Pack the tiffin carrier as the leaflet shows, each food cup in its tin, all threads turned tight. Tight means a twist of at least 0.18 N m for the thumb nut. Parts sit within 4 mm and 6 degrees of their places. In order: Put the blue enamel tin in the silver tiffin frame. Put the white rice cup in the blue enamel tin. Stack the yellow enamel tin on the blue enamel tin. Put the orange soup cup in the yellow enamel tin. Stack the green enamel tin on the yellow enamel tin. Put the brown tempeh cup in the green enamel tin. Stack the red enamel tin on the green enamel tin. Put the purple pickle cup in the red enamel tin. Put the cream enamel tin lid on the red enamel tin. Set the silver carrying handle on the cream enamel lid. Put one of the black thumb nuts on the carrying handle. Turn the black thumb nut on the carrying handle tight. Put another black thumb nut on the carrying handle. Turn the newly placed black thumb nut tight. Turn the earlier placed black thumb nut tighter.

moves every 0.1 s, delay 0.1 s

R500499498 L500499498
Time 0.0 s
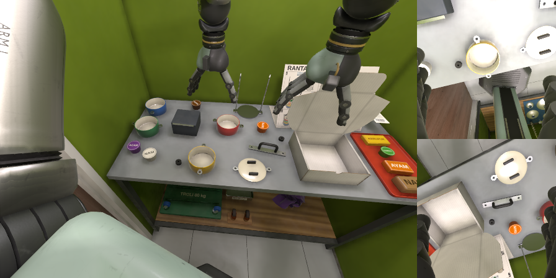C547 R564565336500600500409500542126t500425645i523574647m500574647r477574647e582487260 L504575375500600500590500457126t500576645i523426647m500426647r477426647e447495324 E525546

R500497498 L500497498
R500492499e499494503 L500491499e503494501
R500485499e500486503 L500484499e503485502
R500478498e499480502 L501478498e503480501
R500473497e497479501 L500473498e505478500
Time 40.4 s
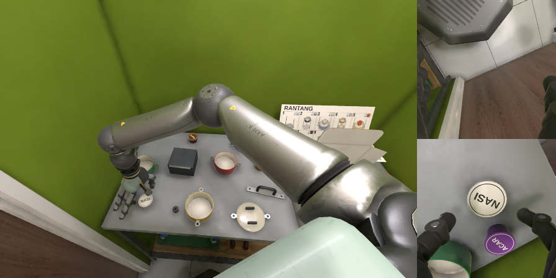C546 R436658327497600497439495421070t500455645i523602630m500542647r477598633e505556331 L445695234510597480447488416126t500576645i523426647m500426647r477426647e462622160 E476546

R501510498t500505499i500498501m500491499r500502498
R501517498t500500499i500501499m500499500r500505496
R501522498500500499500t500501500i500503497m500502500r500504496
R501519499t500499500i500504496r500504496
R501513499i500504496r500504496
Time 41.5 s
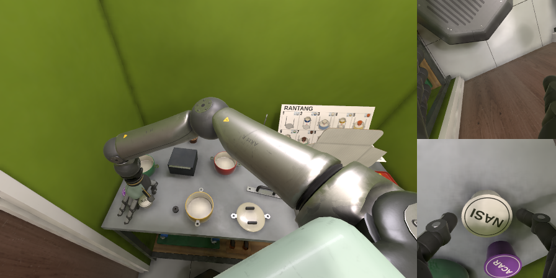C546 R436669327498600497439496421065t500458645i523599632m500540647r477600632e503563328 L445695234510597480447488416126t500576645i523426647m500426647r477426647e462622160 E476546

Rt500505500m500495500
Rt500505500m500495500
Rt500501500m500499500
Rt500504500i500503498m500494499r500499500
Rt500505499i500499501m500491498r500496503
Ri500496503r500494505
Rt500506499i500494505m500491499r500495504
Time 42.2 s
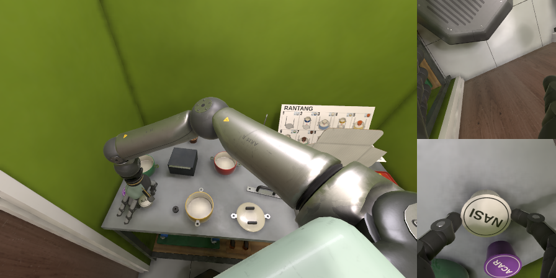C546 R436669327498600497439496421054t500463645i523599632m500534646r477596634e503563328 L445695234510597480447488416126t500576645i523426647m500426647r477426647e462622160 E476546

Ri500494504r500497502
Ri500495504
hold
Ri500495503r500502499
R501494499i500499501
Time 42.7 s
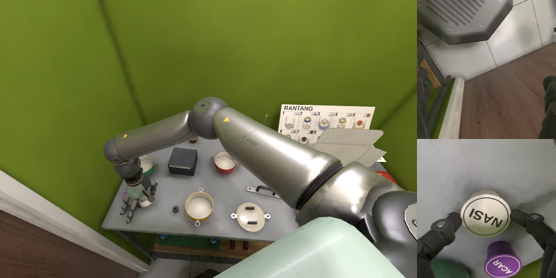C546 R436669327498600497439496421053t500463645i523592638m500534646r477588640e503563328 L445695234510597480447488416126t500576645i523426647m500426647r477426647e462622160 E476546

R502486500
R513482505i500499501r500501499
R528481510i500499500e527483518
R540484515i500500499r500499500
R546488518r500497502
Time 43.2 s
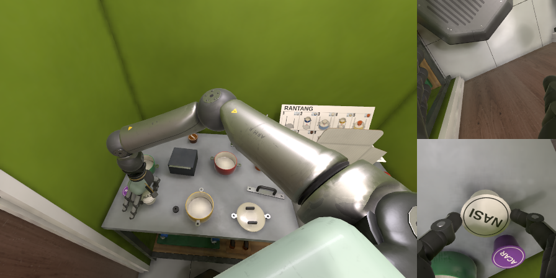C546 R443662330498600497439496421053t500463645i523589640m500534647r477591639e514556335 L445695234510597480447488416126t500576645i523426647m500426647r477426647e462622160 E476546

R548490519r500496502
R548490519r500495503
R548491518500500500500e546489514
R548491519r500497502e545487510
R548490519
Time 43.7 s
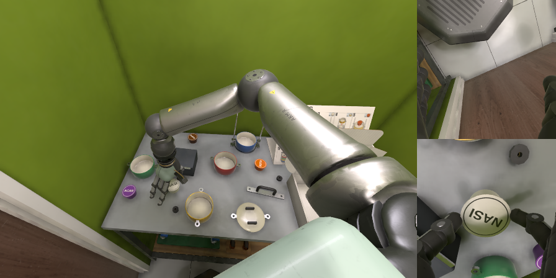C546 R468657340497600497439496421053t500463645i523586642m500534647r477585642e539550344 L445695234510597480447488416126t500576645i523426647m500426647r477426647e462622160 E476546

R547490520
R547491521
R546490523500501500500
R545490524
R544490526e535490495
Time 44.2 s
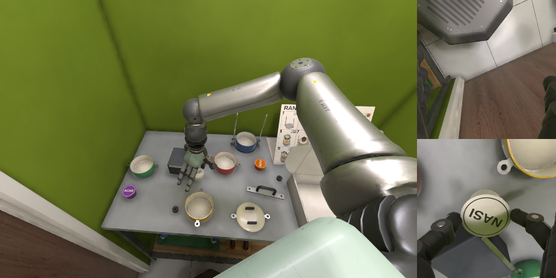C546 R494652352497600497438496421053t500463645i523586642m500534647r477584643e563546344 L445695234510597480447488416126t500576645i523426647m500426647r477426647e461622160 E476546

R542490528e531490494
R540490530e526493494
R539491532e522496494
R537490534e519495494
R536490535e514496495
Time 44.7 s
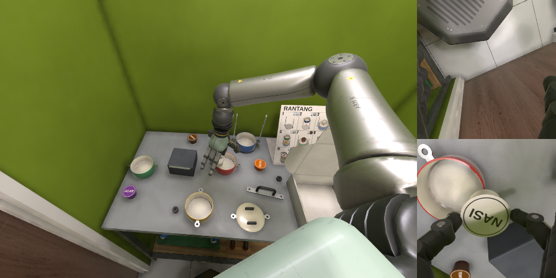C546 R516648369497600497438496421053t500463645i523586642m500534647r477584643e578543341 L445695234509597480447488416126t500576645i523426647m500426647r477426647e461622160 E476546

R534489536e508496497
R534490536e504495498
R533490537
R533490537
R533490537
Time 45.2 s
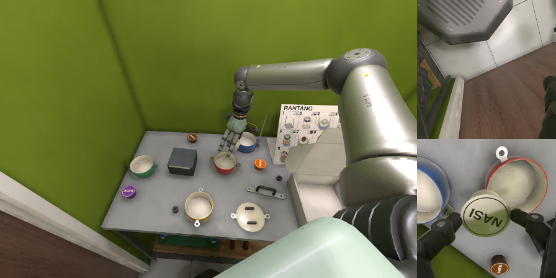C546 R535642390497600497438496421053t500463645i523586642m500534647r477584643e580541339 L445695234509597480447487416126t500576645i523426647m500426647r477426647e461622160 E476546

R534492537
R533495536
R526508529
R518523520
R510527511
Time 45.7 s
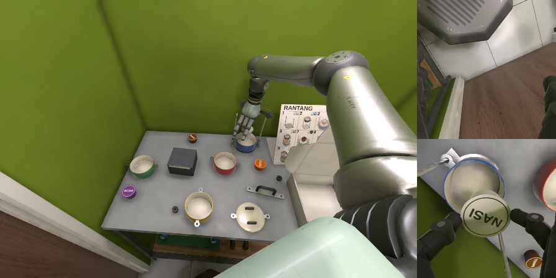C546 R551643408497600496438495421053t500463645i523586642m500534647r477584643e571546343 L445695234509597480447487416126t500576645i523426647m500426647r477426647e461622159 E476546

R503521503
R500511499
hold
hold
hold
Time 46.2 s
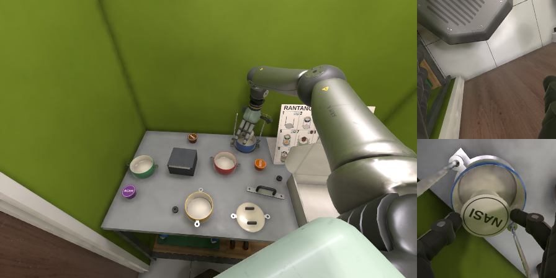C546 R553652410497600497438496421053t500463645i523586642m500534647r477584643e569551343 L445695234509597480447487416126t500576645i523426647m500426647r477426647e461622159 E476546

hold
hold
R499499498
R498498497
R498498497
hold
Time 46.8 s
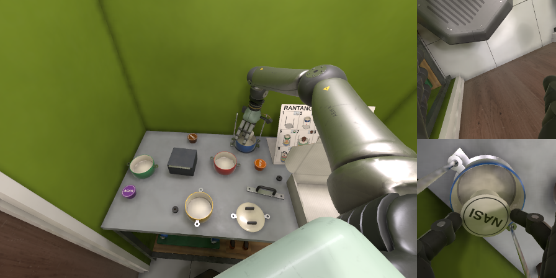C546 R552651410497600497438496421053t500463645i523586642m500534647r477584643e569551343 L445695234509597480447487416126t500576645i523426647m500426647r477426647e461622159 E476546

hold
R499504498e497509500
R498510498e495514501
R498517498e492518502
R499521499e490519501
R500521499e490517501
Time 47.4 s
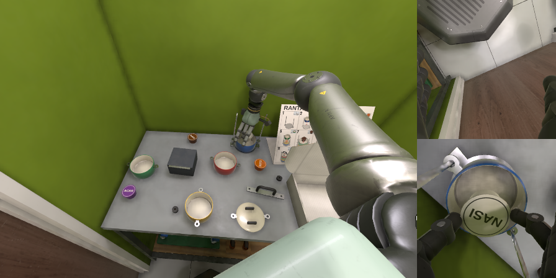C546 R552658410497600497438496421053t500463645i523586642m500534647r477584643e566558343 L445695234509597480447487416126t500576645i523426647m500426647r477426647e461622159 E476546

R499516499
R499511498
R500508498t500504500i500504497m500494499
Rt500501500i500501499m500498500
R499500499t500499500i500501500m500501500
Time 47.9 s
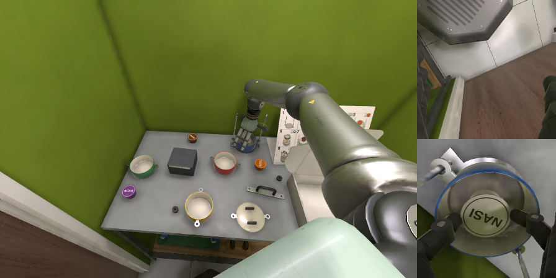C546 R552665410497600497438496421053t500463645i523586642m500534647r477584643e564562343 L445695234509597480447487416126t500576645i523426647m500426647r477426647e461622159 E476546

hold
Rt500499500m500501500
Rt500498500
R500499498i500502499m500503500r500502499
Rt500497500
Rm500504500r500502499
hold
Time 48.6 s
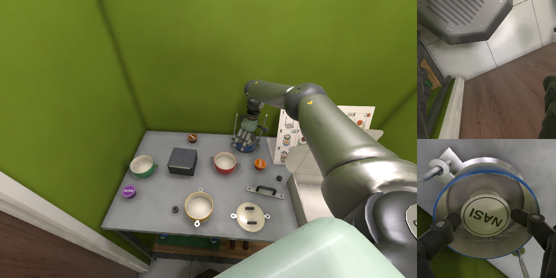C546 R552665410497600497438496421056t500462645i523588641m500535647r477586642e564562343 L445695234509597480447487416126t500576645i523426647m500426647r477426647e461622159 E476546

Rt500497500m500504500
Rm500505500
Rt500496500
R499498499
R499491499m500506500
R500481498t500496500
R500467498t500498500i500502498m500502500r500502499
R500455497t500501500i500507495m500498500r500509494
R497448495t500502500i500510493r500512491
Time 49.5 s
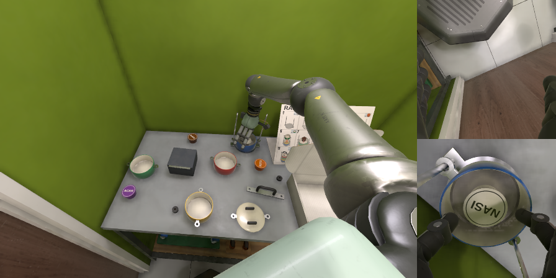C546 R552655410497600497438496421064t500459645i523588641m500540647r477588641e569553343 L445695234509597480447487416126t500576645i523426647m500426647r477426647e461622159 E476546

R494448490499501500500t500498500i500508494m500502500r500510492
R486457478499502500500t500494500i500510492m500506500r500508493
R478472465500503500500t500490500m500510500r500506495
R474489458500504499500t500488500i500506495m500511500e527490490
R471502455500505499500t500487500m500512500e517493493
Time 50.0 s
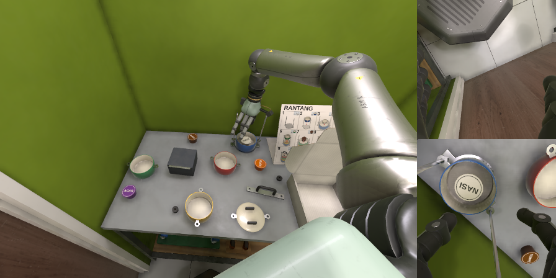C546 R545634399497600498436497424075t500453645i523600631m500546647r477601630e583542338 L445695234509597480447487416126t500576645i523426647m500426647r477426647e461622159 E476546

R468510454500505500500t500487500m500512500r500501499e511495495
R468512454500504500500t500488500i500501499m500512500e507500497
R469511454500504500500t500488500m500512500e504505499
R470511454500505500500t500489500m500512499e499505501
R470511454500505500500t500491500m500509499
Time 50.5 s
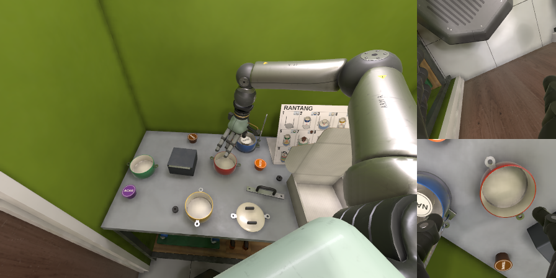C546 R529640375498600499429498430110t500436645i523602630m500564647r477603629e586542337 L445695234509597480447487416126t500576645i523426647m500426647r477426647e461622160 E476546

R469511454500504500500
R469511454500504500500t500495500
R470511455500504500500t500497500i500502498m500501500
R470511455500504500500
R470511454500505500500e473505509
